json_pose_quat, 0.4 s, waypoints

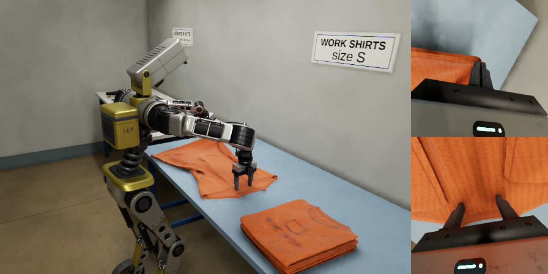R 394 -319 15, 0 0 -100, 99 -12 0, 70. L 651 228 86, 53 -6 -84, 84 -11 54, 2. Base. Camera -541 -1208 724, 58 74 -34, 79 -61 2
{"right": {"position": [0.394, -0.319, 0.015], "rotation": [0.001, 0.749, 0.662, 0.000], "gripper": 0.070}, "left": {"position": [0.651, 0.228, 0.086], "rotation": [0.209, 0.720, 0.635, 0.186], "gripper": 0.002}, "base": [0.000, 0.000, 0.000]}

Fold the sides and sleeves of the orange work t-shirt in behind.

{"right": {"position": [0.394, -0.320, 0.012]}, "left": {"position": [0.672, 0.225, 0.065], "rotation": [0.242, 0.710, 0.625, 0.217], "gripper": 0.000}}
